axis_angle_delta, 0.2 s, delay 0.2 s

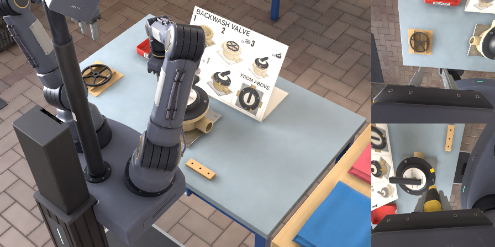R 335 28 259, 0 0 -100, -99 -17 0, 29. L 326 376 308, 0 0 -100, -1 -100 0, 46. Base. Camera -645 -980 1540, 50 47 -73, 65 -76 -5

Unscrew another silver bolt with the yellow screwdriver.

right position: -0.1 -0.1 -0.6; rotation: 0.01 0.00 1.00 24.8; gripper: 0.0
left position: 0.0 0.0 0.0
base: 0.0 0.0 0.0
